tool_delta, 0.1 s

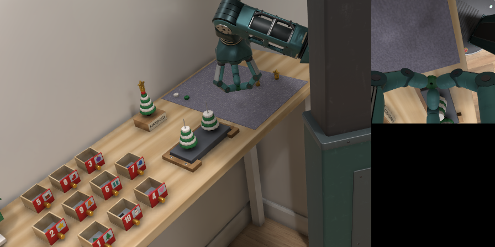R 28 647 1095, 0 100 0, 2 0 -100, 15, tips 0 -18 136, 13 7 137, -13 7 137. Base. Camera 1592, -10 55 83, 99 17 0

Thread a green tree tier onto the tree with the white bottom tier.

R478517485500500481485t500502499i496498498m504497497 B500500500
